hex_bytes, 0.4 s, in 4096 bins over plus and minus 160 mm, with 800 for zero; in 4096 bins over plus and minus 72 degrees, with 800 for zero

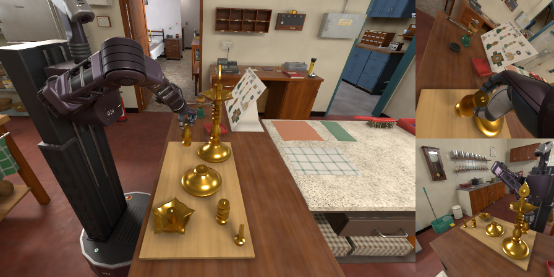R -80 429 751, 0 100 0, 62 0 78, 31, tips 13 16 104, 20 60 105, 5 59 105, -8 36 47, -18 35 42. Base. Camera 1395, 2 55 84, 100 -3 0

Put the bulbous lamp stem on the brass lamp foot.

78B7136858008047B9CDA800800800800800800800800800800800800800800800800800800
